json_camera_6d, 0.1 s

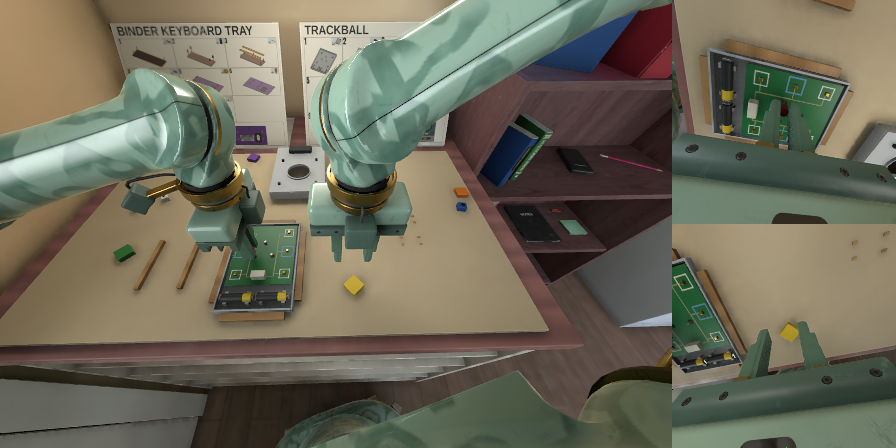R 25 43 339, 0 63 78, 100 -1 1, 34. L -145 38 372, 0 63 78, -3 -78 63, 10. Base. Head -16 51. Camera 365, 0 -63 -78
{"right": {"position": [0.025, 0.043, 0.339], "rotation": [-0.013, -0.776, 0.631, 1.000, -0.010, 0.009], "gripper": 0.034}, "left": {"position": [-0.145, 0.038, 0.372], "rotation": [-1.000, 0.018, -0.020, -0.027, -0.776, 0.630], "gripper": 0.010}, "base": [0.000, 0.000, 0.000], "head": [-0.277, 0.893]}

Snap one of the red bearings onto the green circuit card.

{"right": {"position": [0.025, 0.043, 0.339], "rotation": [-0.013, -0.776, 0.631, 1.000, -0.010, 0.009], "gripper": 0.034}, "left": {"position": [-0.144, 0.040, 0.375], "rotation": [-1.000, 0.024, -0.013, -0.027, -0.776, 0.631], "gripper": 0.000}, "base": [0.000, 0.000, 0.000], "head": [-0.277, 0.893]}
